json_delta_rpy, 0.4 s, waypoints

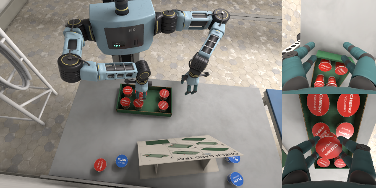R 340 54 978, 0 -1 -100, -97 25 0, 37, tips 19 -27 130, 19 26 131, -19 28 131, -19 -28 131. L 340 331 976, -1 -1 -100, 100 0 -1, 63, tips 19 40 131, 19 -40 131, -19 -40 131, -19 39 131. Base. Camera 799 -27 1799, -48 8 -87, 16 99 1

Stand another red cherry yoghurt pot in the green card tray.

{"right": {"position": {"x": -38.8, "y": 67.7, "z": -45.2}, "rotation": {"roll": 0.5, "pitch": -0.1, "yaw": 0.4}, "grip": 0.20, "thumb": {"thumb_x": -0.1, "thumb_y": 4.9, "thumb_z": -1.1}, "index": {"index_x": 0.0, "index_y": -7.8, "index_z": -1.9}, "middle": {"middle_x": 0.0, "middle_y": -10.1, "middle_z": -2.5}, "ring": {"ring_x": 0.0, "ring_y": 9.7, "ring_z": -2.3}}, "left": {"position": {"x": -0.1, "y": 0.0, "z": 0.0}, "thumb": {"thumb_x": 0.0, "thumb_y": 0.2, "thumb_z": 0.0}, "index": {"index_x": 0.0, "index_y": -0.4, "index_z": 0.0}, "middle": {"middle_x": 0.0, "middle_y": -0.4, "middle_z": 0.0}, "ring": {"ring_x": 0.0, "ring_y": 0.4, "ring_z": 0.0}}, "base": {"forward": -0.1, "left": 0.1, "turn_left": 0.0}}
